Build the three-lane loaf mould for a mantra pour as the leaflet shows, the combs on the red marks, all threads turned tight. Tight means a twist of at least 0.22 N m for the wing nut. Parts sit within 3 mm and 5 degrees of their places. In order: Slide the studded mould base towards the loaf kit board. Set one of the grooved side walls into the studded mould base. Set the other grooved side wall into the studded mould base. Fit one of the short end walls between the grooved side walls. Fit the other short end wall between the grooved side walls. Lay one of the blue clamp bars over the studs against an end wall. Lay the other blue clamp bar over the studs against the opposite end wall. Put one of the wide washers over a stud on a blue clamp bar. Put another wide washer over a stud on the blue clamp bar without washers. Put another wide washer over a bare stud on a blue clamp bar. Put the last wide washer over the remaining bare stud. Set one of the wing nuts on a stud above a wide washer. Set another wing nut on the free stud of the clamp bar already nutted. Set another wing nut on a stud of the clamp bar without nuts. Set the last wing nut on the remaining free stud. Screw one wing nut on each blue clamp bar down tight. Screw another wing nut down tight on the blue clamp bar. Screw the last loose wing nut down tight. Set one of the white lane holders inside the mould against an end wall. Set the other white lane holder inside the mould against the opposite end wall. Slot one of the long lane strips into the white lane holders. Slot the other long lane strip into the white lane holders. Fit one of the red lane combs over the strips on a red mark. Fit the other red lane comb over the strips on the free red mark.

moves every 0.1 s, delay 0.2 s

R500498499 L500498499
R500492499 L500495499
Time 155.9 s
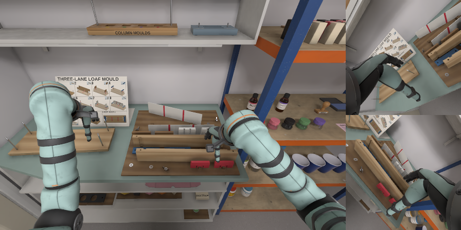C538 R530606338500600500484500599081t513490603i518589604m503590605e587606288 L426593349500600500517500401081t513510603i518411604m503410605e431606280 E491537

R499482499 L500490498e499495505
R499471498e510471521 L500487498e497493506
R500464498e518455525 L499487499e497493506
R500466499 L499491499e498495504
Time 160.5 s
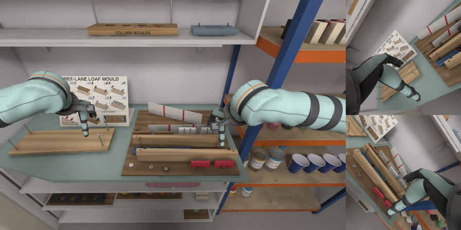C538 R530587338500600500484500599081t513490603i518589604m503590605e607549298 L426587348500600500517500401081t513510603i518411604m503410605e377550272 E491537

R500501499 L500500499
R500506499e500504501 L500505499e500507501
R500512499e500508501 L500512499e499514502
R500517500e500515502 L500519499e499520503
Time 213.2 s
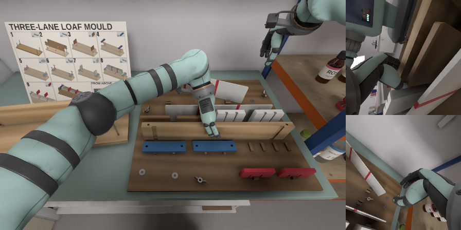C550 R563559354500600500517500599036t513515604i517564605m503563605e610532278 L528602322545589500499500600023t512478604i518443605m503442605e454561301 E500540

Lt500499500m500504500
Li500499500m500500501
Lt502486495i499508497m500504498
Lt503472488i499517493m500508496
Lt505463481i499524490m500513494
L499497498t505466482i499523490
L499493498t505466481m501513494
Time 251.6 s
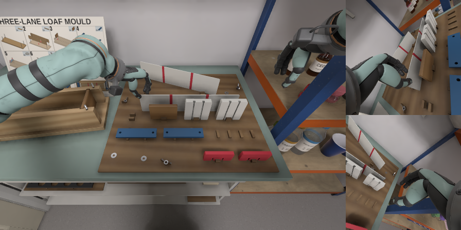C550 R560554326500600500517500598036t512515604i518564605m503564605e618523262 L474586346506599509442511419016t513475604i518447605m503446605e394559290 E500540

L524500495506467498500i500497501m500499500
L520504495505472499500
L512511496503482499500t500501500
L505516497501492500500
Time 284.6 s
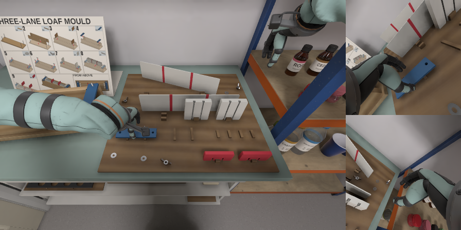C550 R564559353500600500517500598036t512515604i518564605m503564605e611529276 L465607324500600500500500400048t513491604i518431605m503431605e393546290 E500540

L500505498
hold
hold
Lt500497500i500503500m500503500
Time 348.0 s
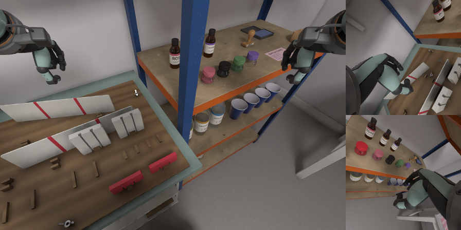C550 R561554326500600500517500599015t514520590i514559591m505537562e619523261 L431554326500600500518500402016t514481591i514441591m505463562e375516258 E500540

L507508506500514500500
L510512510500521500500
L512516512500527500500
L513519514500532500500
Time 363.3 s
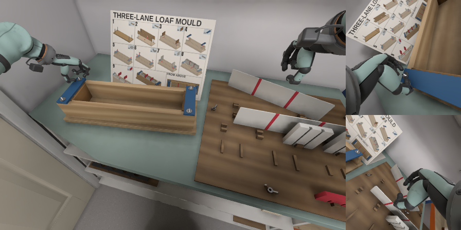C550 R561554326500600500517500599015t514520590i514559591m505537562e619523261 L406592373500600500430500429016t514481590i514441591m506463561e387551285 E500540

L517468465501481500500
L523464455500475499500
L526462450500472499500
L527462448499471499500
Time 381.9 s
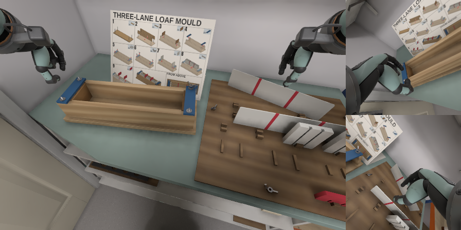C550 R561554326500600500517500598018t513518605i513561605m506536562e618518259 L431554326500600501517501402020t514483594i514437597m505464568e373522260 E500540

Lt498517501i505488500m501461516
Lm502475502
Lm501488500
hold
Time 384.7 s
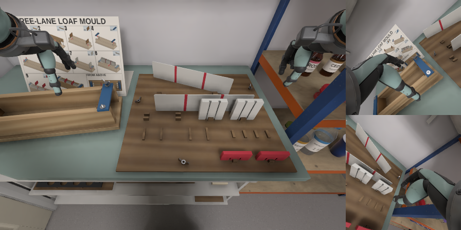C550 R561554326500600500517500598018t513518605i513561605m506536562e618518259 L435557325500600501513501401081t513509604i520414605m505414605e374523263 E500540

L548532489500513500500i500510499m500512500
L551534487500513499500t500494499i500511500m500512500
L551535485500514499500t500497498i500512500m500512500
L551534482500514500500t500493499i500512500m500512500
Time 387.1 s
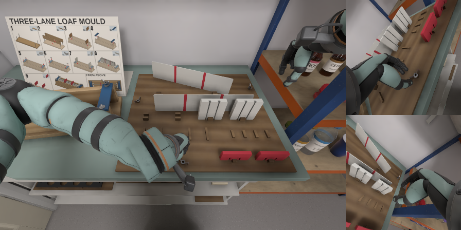C550 R561554326500600500517500598018t513518605i513561605m506536562e618518259 L500606301500600500455500411023t513478604i520443605m506443605e419553302 E500540

hold
L505500496500498500500
L509502493500496500500
L507506495
L503510497500499500500
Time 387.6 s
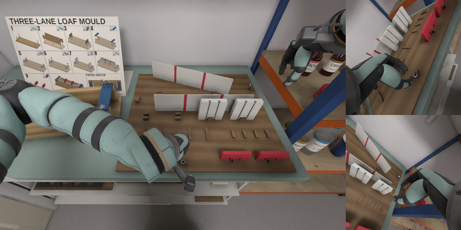C550 R561554326500600500517500598018t513518605i513561605m506536562e618518259 L502606300500600500457500410023t513478604i520443605m506443605e422553303 E500540

L500511498500499500500
L499509499
L499505499
hold
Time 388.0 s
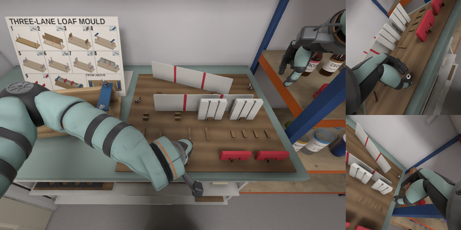C550 R561554326500600500517500598018t513518605i513561605m506536562e618518259 L503610299500600500459500409023t513478604i520443605m506443605e424556303 E500540

hold
Lt500495500i500504500m500505500
hold
Li500504500
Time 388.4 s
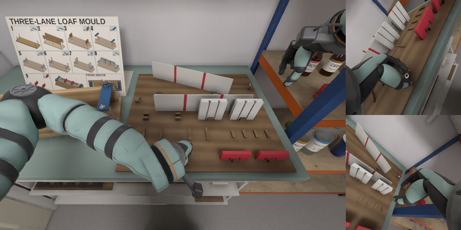C550 R561554326500600500517500598018t513518605i513561605m506536562e618518259 L503612299500600500459500409022t512478604i520443605m506443605e424558303 E500540

Lt500495500i500505500m500505500
Lt500495500m500505500
Lt500494500i500505500m500505500
Lt500493500i500505500m500505500
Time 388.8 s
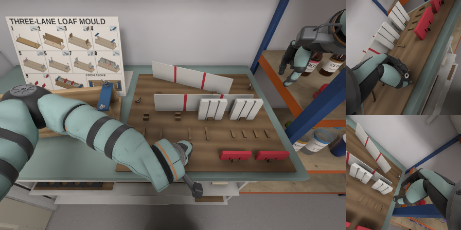C550 R561554326500600500517500598018t513518605i513561605m506536562e618518259 L503612299500600500459500409015t512476605i520448605m506449605e424558303 E500540

Lt500493499i500505500m500505500
Lt500496499i500501500m500501500
Lt501490497i499503499m499503498
Lt502483494i498506497m499505496
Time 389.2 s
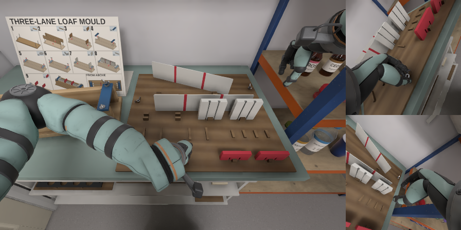C550 R561554326500600500517500598018t513518605i513561605m506536562e618518259 L503612299500600500459500409008t512473606i521452606m506453606e424557303 E500540

Lt502479492i498508496m499508495
L499496499i498509496m500507496
L499489499
L500483499m500508497
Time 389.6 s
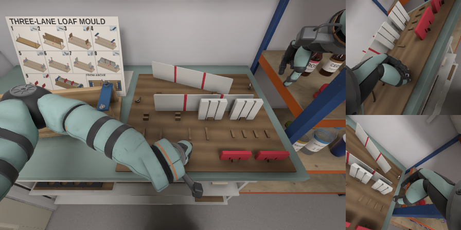C550 R561554326500600500517500598018t513518605i513561605m506536562e618518259 L503612299500600500459500409005t513470604i520452605m505454604e424557303 E500540

L500481499
L499485499
L499492499
hold
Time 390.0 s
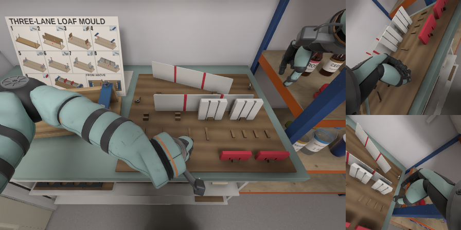C550 R561554326500600500517500598018t513518605i513561605m506536562e618518259 L503605299500600500459500409005t513470604i521452605m506453605e424552304 E500540

hold
L499487499
L498472499
L494459502500498500500
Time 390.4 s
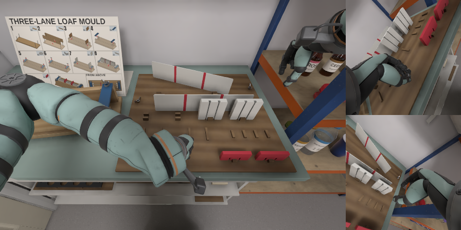C550 R561554326500600500517500598018t513518605i513561605m506536562e618518259 L503602299500600500459500409005t513470604i521452605m506453605e424550304 E500540

L486451507500495500500
L471455516500488500500
L457466525500482500500
L448481531500479500500e457488481
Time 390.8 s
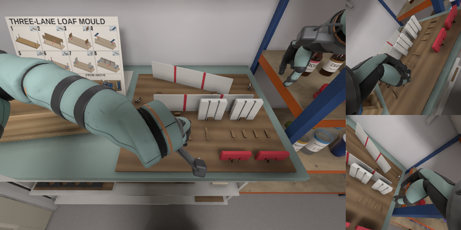C550 R561554326499600500517500598018t513518605i513561605m506536562e617518259 L499586302500600500464500407005t513470604i521452605m506453605e420537302 E500540

L443494533500476501500e458499481
L441499533500475501500e461500479
L441500533500475501500
L440499532500475501500
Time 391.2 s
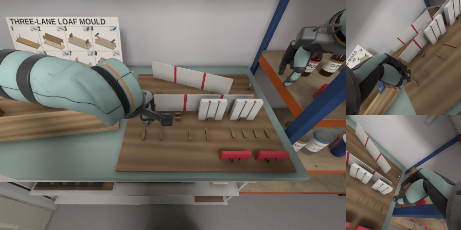C550 R561554326500600500517500598018t513518605i513561605m506536562e618518259 L473579317501600500501500400005t513470604i521452605m506453605e399530292 E500540

L441500529500475501500
L445500527501477501500t502483494m499509495
L452501523501480501500
L466506516500486501500
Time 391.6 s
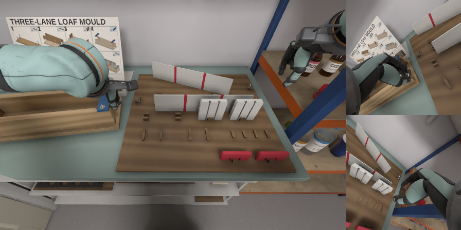C550 R561554326500600500517500598018t513518605i513561605m506536562e618518259 L449579331501600500537499407005t513470604i521452605m506454605e387529282 E500540

L481510508500492501500
L492506503
L498501500
hold
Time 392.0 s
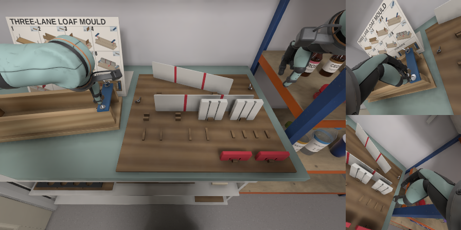C550 R561554326500600500517500598018t513518605i513561605m506536562e618518259 L439582335500600499550499413005t513470605i521452605m507454605e384531280 E500540

hold
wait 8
L501498499
hold
L500499499
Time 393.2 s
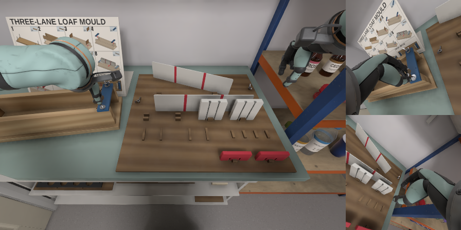C550 R561554326500600500517500598018t513518605i513561605m506536562e618518259 L439583335500600500550500413005t513470605i521452605m507454605e384531280 E500540

hold
hold
L499503500
L498507501
L498506500
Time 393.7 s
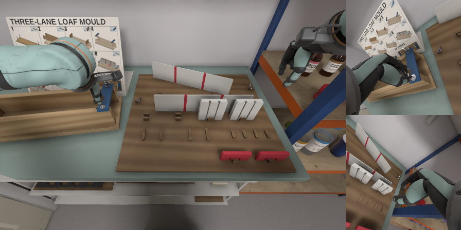C550 R561554326500600500517500598018t513518605i513561605m506536562e618518259 L439583336500600500550500413005t513470605i521452605m507454605e384531280 E500540

L499504499t500483494m498509495
L500504499
L500503499
hold
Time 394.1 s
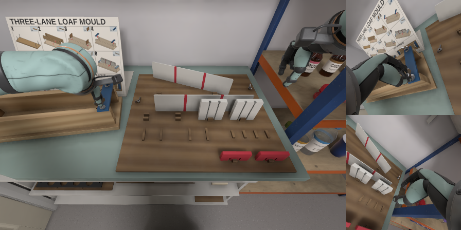C550 R561554326500600500517500598018t513518605i513561605m506536562e618518259 L438586336500600500550500413005t513470605i521452605m506454605e384533281 E500540

hold
hold
L499501499
L500503499
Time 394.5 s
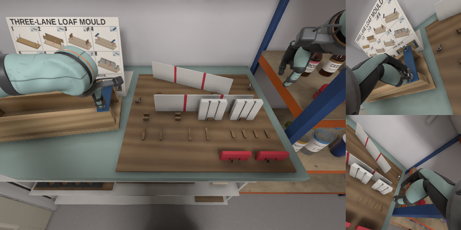C550 R561554326500600500517500598018t513518605i513561605m506536562e618518259 L438587336500600500550500413004t512470605i521452605m505454605e384533281 E500540

hold
Lm500505497
hold
Lt501484494m500504498
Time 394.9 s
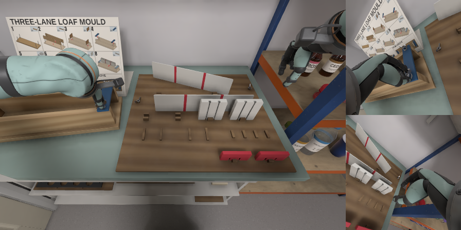C550 R561554326500600500517500598018t513518605i513561605m506536562e618518259 L438588336500600500550500413005t512471605i521451606m505456604e384534281 E500540

Lt501487496i498507498
Lt500496499i499502500m500501500
Lt500501500i500499500m500499500
Lt500501500
Lt500502500i500498500m500498500
Lt500502500i500498500m500497500
Lt500505499i500494499m500492500
Lt500509500i500489500m500484501
Lt500508500i500491500m500487501
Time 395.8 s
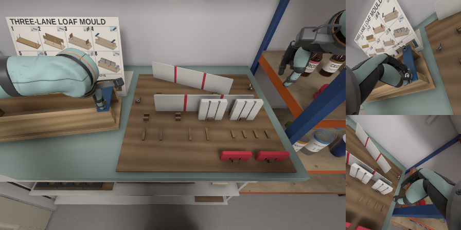C550 R561554326500600500517500598018t513518605i513561605m506536562e618518259 L438588336500600500550500413012t512475605i521448605m505452604e384534281 E500540

Li499494500m500492501
hold
hold
L499497499
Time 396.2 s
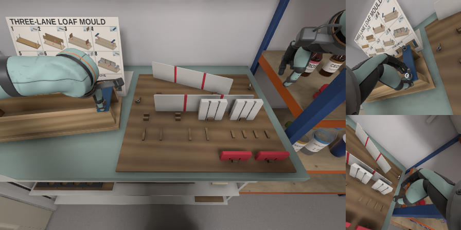C550 R561554326500600500517500598018t513518605i513561605m506536562e618518259 L438588336500600500550500413030t512482605i520439605m505439605e384534281 E500540

L500486500500499500500
L504476504500496500500t500497499i500502500m500502500
L515474519501488500500t501495499i500500501m500501500
L526479534500479500500t501490498i500503500m500503499
L534488545500472500500t501500500i500501500m501500500
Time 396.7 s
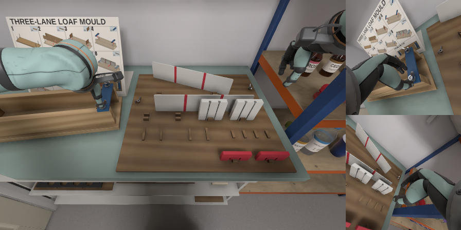C550 R561554326500600500517500598018t513518605i513561605m506536562e618518259 L440582338500600500554500416029t512481605i520440605m505440605e389529285 E500540

L537499550501469500500t500495499i500504499m500503499
L531521540501475501500t500503501i500501500m500501501
L521542525501483501500t500497500i500502500m500501500
L509551511502491500500t500503501i500500501m500500501
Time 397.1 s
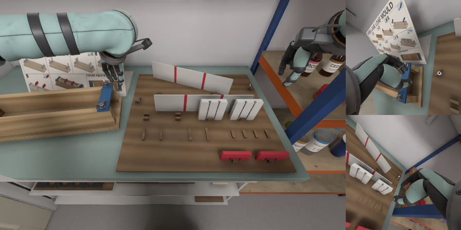C550 R561554326500600500517500598018t513518605i513561605m506536562e618518259 L454579358500600499583499445021t513476604i520442605m506442605e418528300 E500540

L500551502
L498540499
L499526499
L500513498
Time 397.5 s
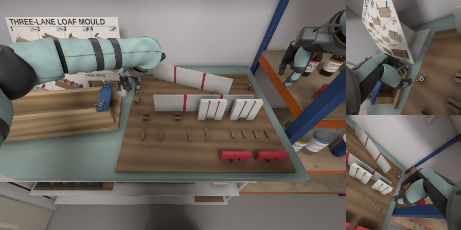C550 R561554326500600500517500598018t513518605i513561605m506536562e618518259 L458601363500600499589500455023t513478604i520443606m506442605e425541303 E500540

hold
hold
hold
hold
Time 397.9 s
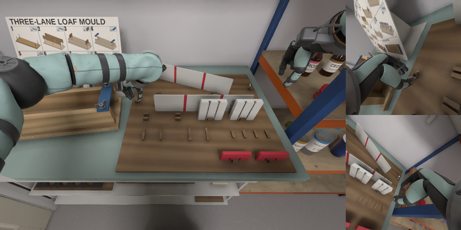C550 R561554326500600500517500598018t513518605i513561605m506536562e618518259 L458606363500600500589500455023t513478605i520443606m506442606e425543304 E500540

hold
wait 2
L500499500500503500500
L500499501500506500500
L500499502500507499500
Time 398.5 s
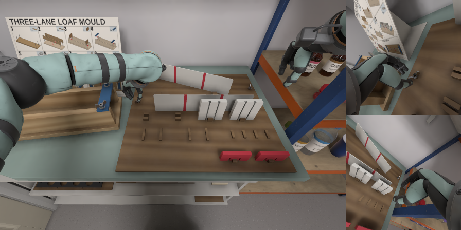C550 R561554326500600500517500598018t513518605i513561605m506536562e618518259 L458606363500600500588500453023t513478605i520443606m506442606e425543304 E500540

L501499502500508499500
L502499501500508500500
L501499501501507500500e497508500
L500503501501506500500
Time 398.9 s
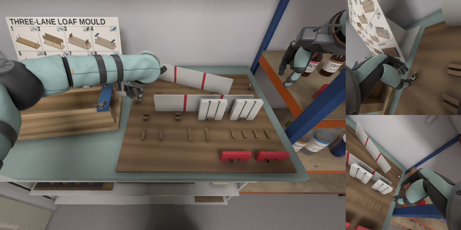C550 R561554326500600500517500598018t513518605i513561605m506536562e618518259 L459607364500600500582500443023t513478605i520443606m506442606e423544303 E500540

L500507501500505500500
L500511500
L500512499500501499500
L499507499
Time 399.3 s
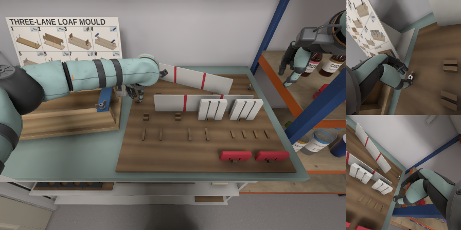C550 R561554326500600500517500598018t513518605i513561605m506536562e618518259 L459609365500600500578500437023t513478605i520443606m506442606e422547303 E500540

hold
hold
Lt500497500i500504500m500503500
Lt500495500i500507500m500506500
Lt500495500
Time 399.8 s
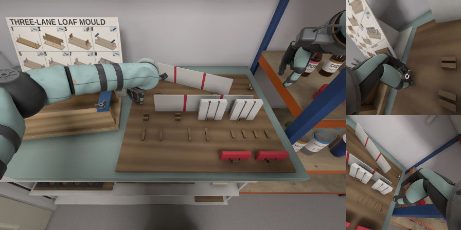C550 R561554326500600500517500598018t513518605i513561605m506536562e618518259 L459612366500600500578500437023t513478605i520443606m506442605e422549303 E500540

Lt500495500i500508499m500506500
Lt500495500i500508499m500506500
Lt500495500i500508499m500506500
Lt499500500i500502500m500506500
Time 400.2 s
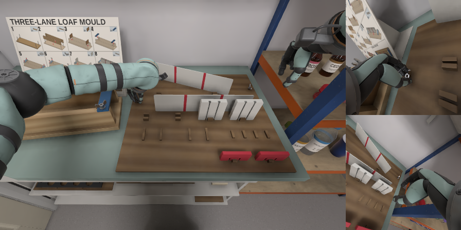C550 R561554326500600500517500598018t513518605i513561605m506536562e618518259 L459612366500600500578500437011t513473605i520449606m506449606e422549303 E500540

Lt500496499i499503499m500502499
Lt501488496i498505498m499504497
Lt502481493i498508496m499506496
L500499499t502480492i498509496
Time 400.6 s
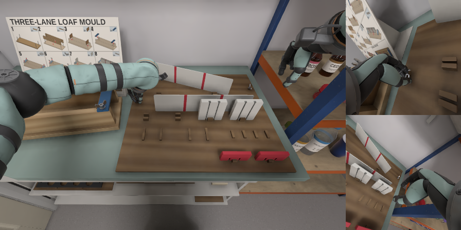C550 R561554326500600500517500598018t513518605i513561605m506536562e618518259 L459612366500600500578500437008t513473605i520452606m506453606e422549303 E500540

L500492499t502482493i498510496m500507497
L499485498
L499482498i497511496
L499482499t501484494
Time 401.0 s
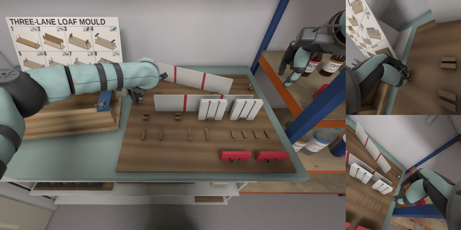C550 R561554326500600500517500598018t513518605i513561605m506536562e618518259 L459610365501600500578500437005t513470604i521452606m505453605e421547303 E500540

L499488499
hold
L500498499
hold
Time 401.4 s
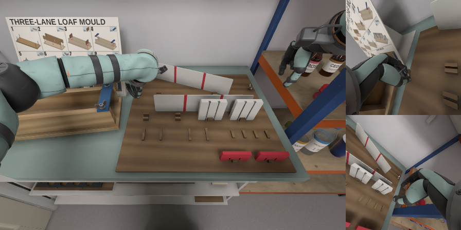C550 R561554326500600500517500598018t513518605i513561605m506536562e618518259 L459605365501600500578500437005t513470604i520452606m506453605e421545303 E500540

L499496498
L499486498
L498473499
L492459498500501500500
